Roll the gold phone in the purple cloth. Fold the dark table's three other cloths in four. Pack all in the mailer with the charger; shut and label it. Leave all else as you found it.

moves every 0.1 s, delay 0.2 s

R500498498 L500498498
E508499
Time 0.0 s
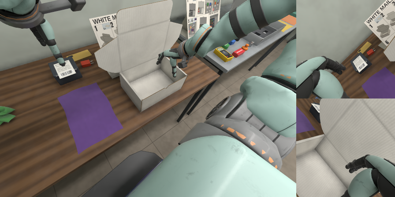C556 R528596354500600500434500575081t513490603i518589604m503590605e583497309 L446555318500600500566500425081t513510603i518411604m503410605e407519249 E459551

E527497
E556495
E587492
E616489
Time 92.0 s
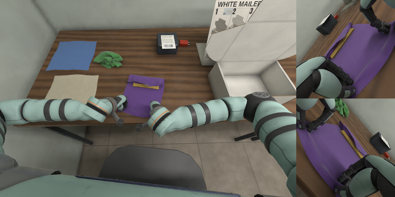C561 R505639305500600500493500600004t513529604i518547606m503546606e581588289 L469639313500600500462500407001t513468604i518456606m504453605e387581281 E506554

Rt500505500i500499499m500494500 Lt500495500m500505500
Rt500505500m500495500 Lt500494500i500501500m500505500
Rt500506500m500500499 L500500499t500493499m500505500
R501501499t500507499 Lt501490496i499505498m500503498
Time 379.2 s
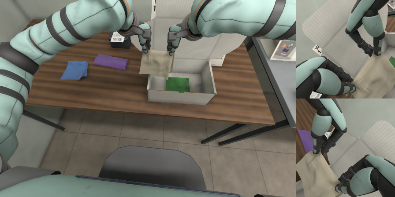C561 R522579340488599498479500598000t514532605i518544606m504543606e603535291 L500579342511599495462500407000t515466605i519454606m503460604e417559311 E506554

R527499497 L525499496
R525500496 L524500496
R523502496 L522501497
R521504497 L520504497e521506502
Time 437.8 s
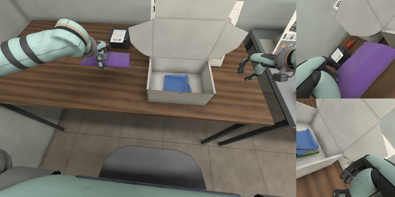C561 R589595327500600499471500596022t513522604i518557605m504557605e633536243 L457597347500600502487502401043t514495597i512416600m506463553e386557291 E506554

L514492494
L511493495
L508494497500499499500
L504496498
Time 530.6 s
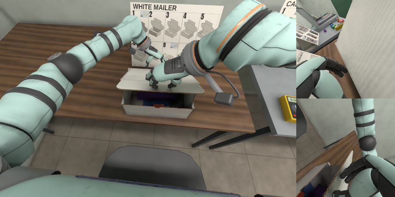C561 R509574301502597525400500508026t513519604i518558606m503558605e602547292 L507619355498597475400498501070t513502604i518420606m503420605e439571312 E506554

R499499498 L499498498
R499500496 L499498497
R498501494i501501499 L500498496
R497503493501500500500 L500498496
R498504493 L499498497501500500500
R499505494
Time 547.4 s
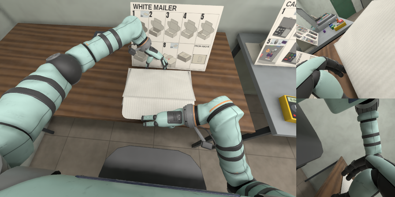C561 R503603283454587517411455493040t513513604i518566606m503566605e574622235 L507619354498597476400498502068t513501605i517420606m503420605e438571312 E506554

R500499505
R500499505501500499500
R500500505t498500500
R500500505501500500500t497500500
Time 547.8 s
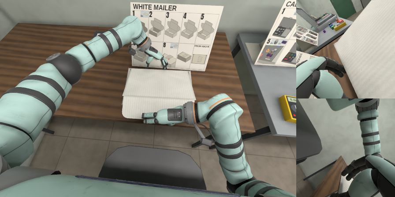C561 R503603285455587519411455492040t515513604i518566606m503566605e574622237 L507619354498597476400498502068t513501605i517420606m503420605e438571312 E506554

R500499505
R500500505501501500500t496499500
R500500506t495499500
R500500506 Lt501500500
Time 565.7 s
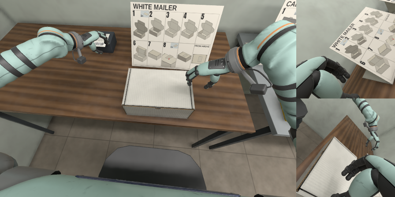C561 R542589312500600505405499532040t513513605i518566606m504566606e611587268 L446598369522590539451544425034t513484604i517437605m503437605e379568278 E506554

R506498500500503500500 L482510509508489495500
R506498500 L482511509508489496500
R505498500501502500500 L483512510509489496500
R505498500501503500500 L484513511509489496500
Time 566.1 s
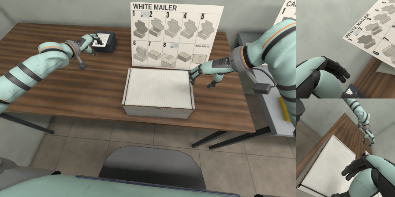C561 R544588313501600505406499535040t513513605i518566606m504566606e612587267 L438603374521583552467556424034t513484604i517437605m503437605e381582271 E506554

R506498500 L486514512509490497500
R506498501500502501500 L488515513510490497500
R505499501500502501500 L489517515510490498500
R505499500500502500500 L490519517511491498500
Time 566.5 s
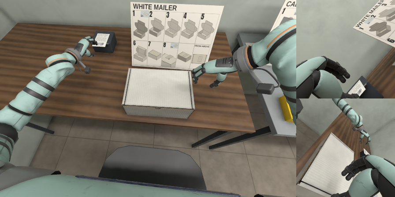C561 R547588313500600506408498539040t513513605i518566606m504566606e613587265 L431609380516573566483568429034t513484604i517437605m503437605e392598267 E506554

R504499500 L493519516510492498500
R503499500500501500500 L495517514508493499500
R503499500500501500500 L497512510506495500500
L499506506504497500500
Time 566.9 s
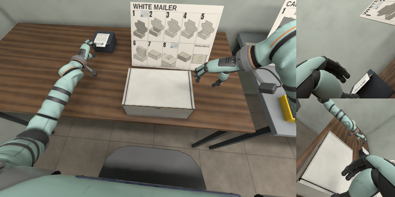C561 R548588314500600505409498541040t513513605i518566606m504566606e614587264 L426619388509562578493578438034t513484604i517437605m503437605e407610267 E506554

L500502503502498500500
hold
hold
hold
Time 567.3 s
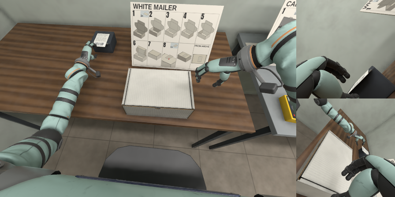C561 R549588314500600505409498541040t513513605i518566606m504566606e614587264 L426620389507560579495580440034t513484604i517437605m503437605e412612268 E506554

hold
hold
L501498499
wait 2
L500499501501500500500t500499500i500501500
L501500504502500500500i501500500
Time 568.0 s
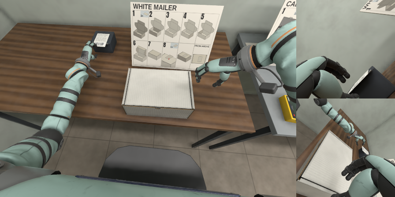C561 R549588314500600505409498541040t513513605i518566606m504566606e614587264 L426620389507560579495580440034t513484604i517437605m503437605e413612268 E506554

L501501507503500500500t501491498i500506499m500503499
L501502510505500499500t500498500i500502500m500502500
L501502512505500499500t500496500i500503500m500501500
L502501512505500500500t501485496i500510498m500505499
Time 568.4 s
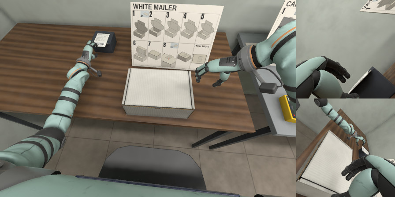C561 R549588314500600505409498541040t513513605i518566606m504566606e614587264 L427621393507556582495583444027t513479603i518440605m503439604e416612271 E506554

L502500512504500500500t500501500i500500501m500500501
L501500513502500500500t501490497i500507498m500505499
L501500513502500499500t499508502i500496501m500500501
L501499511
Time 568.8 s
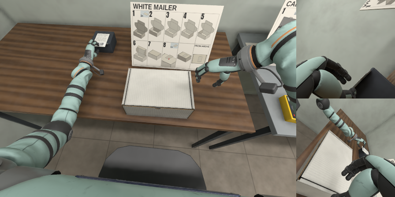C561 R549588314500600505409498541040t513513605i518566606m504566606e614587264 L427622398508552585495586449018t513473603i518444605m503441605e420610278 E506554

L501498508501500500500
L500498505
hold
hold
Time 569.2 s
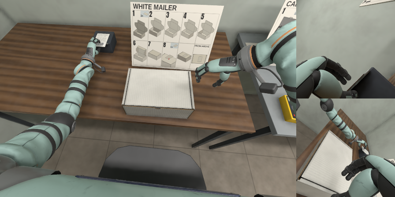C561 R549588314500600505409498541040t513513605i518566606m504566606e614587264 L428623403508550586495587450025t512479604i518442605m503441605e423607283 E506554

L500498499
hold
Lt500498500i500502500m500503500
Lt500495500i500504500m500505500
Li500504500m500505500
Li500505500m500505500
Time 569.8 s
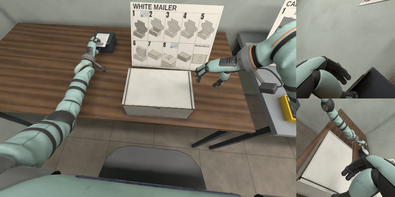C561 R549588314500600505409498541040t513513605i518566606m504566606e614587264 L428623404508550586496587450024t512479604i518442605m503443605e423607283 E506554

Lt500497500i500505500m500505500
Lt500497500i500505500m500505500
Lt500497500i500505500m500505500
Lt500497500i500505500m500505500
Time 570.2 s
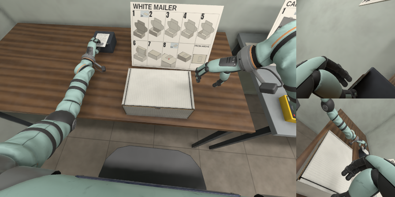C561 R549588314500600505409498541040t513513605i518566606m504566606e614587264 L428622404508550586496587450013t513474604i518448605m504449605e423607283 E506554

Lt500497500i500505500m500505500
Lt500496500i500505500m500505500
Lt500496500i500505500m500504500
Lm500501500
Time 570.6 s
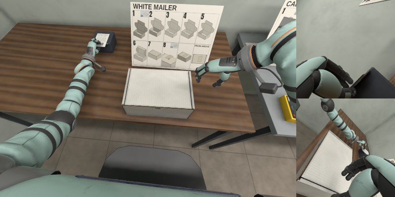C561 R549588314500600505409498541040t513513605i518566606m504566606e614587264 L428622404508550586496587450004t513471604i518454606m503455606e423607283 E506554

Lt501495498i500504498m500503498
Lt501489496i499507496m500505497
Lt502485494i499510495m500507496
hold
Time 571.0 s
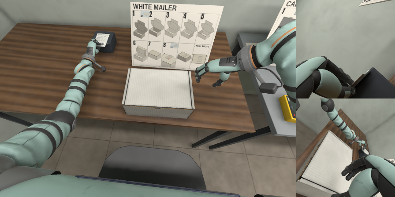C561 R549588314500600505409498541040t513513605i518566606m504566606e614587264 L428622404508550586496587450001t513469604i518456606m503456606e423607283 E506554

hold
Lm501507496
hold
hold
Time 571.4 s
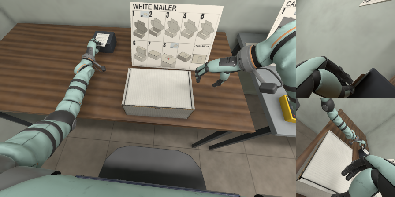C561 R549588314500600505409498541040t513513605i518566606m504566606e614587264 L428622404508550586496587451000t513467603i518457605m503456605e423607283 E506554

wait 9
L500499498
L500497497
L499495496
L499494495
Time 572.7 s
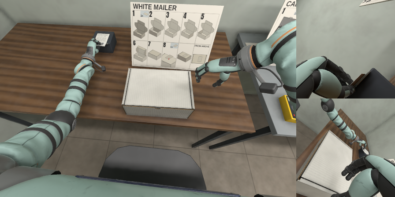C561 R549588314500600505409498541040t513513605i518566606m504566606e614587264 L428622403508550586496587450000t513467603i518457605m503456605e422607283 E506554

L500493494
L500492493
L499493495
L499495497
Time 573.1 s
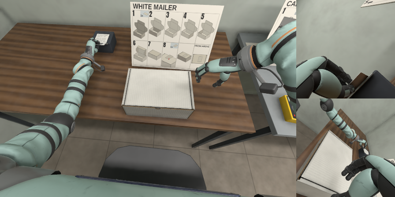C561 R549588314500600505409498541040t513513605i518566606m504566606e614587264 L427619402508550586496587450000t513466603i518458605m503457604e421608281 E506554

L500495497
L500494496
L500493495
L500493495
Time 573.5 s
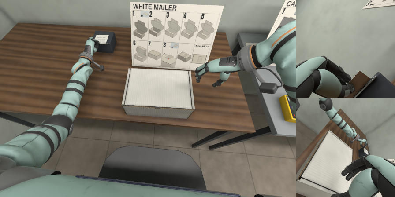C561 R549588314500600505409498541040t513513605i518566606m504566606e614587264 L427618401508550586496587450000t513466603i518458605m503458604e420608279 E506554

L500493495t500489496i499509496m501505498
L499494495
L499495496
L500494496
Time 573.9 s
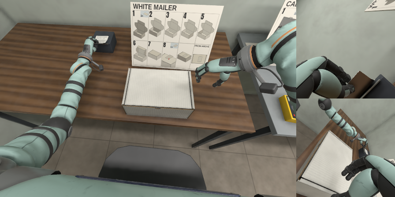C561 R549588314500600505409498541040t513513605i518566606m504566606e614587264 L427616399508550586496587450000t513466603i519458605m503458605e419609277 E506554

L500494495
L499494495
L499494495
L500494495
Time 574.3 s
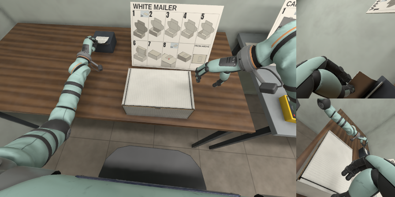C561 R549588314500600505409498541040t513513605i518566606m504566606e614587264 L427614398508550586495587450000t513466603i519458605m504458605e418610276 E506554

L500494495
L499494495
L499495495
L500495495
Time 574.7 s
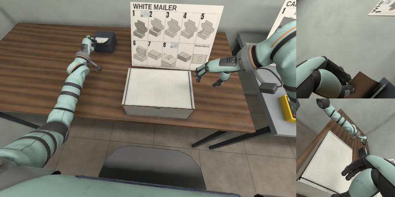C561 R549588314500600505409498541040t513513605i518566606m504566606e614587264 L427612396508550586496587450000t513466603i519458605m504458605e416610274 E506554

L499494495
L499494496
L500496497
L500497497
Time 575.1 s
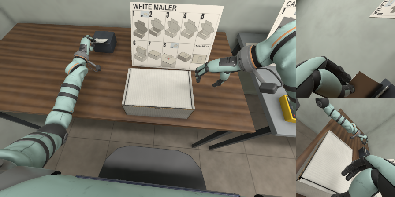C561 R549588314500600505409498541040t513513605i518566606m504566606e614587264 L427610394508550586495587450000t513466603i519458605m504458605e415611272 E506554

hold
hold
L500496498
L500492497
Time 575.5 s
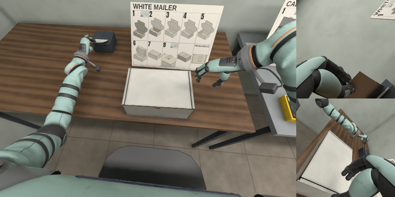C561 R549588314500600505409498541040t513513605i518566606m504566606e614587264 L427610394508550586496587450000t513466603i519458605m504458605e415611272 E506554

L501487495t500490496
L502482494i498507497m500504498
L503480493501500500500t500491497
L504480492
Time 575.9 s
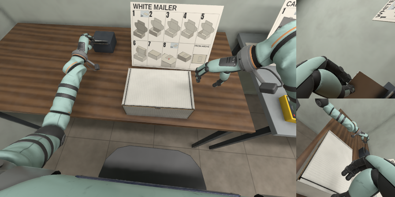C561 R549588314500600505409498541040t513513605i518566606m504566606e614587264 L427605392508550586496587450000t513466603i519458605m504458605e413611271 E506554

L505481491
L507482491501500500500i499507497
L510483490502500500500t501492497
L512484490502500500500
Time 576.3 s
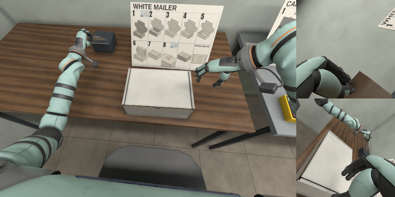C561 R549588314500600505409498541040t513513605i518566606m504566606e614587264 L430597389508549587495587451000t513466604i517458605m503458605e412611269 E506554

L513485490
L513487491501500500500
L510491493
L507494495501500500500
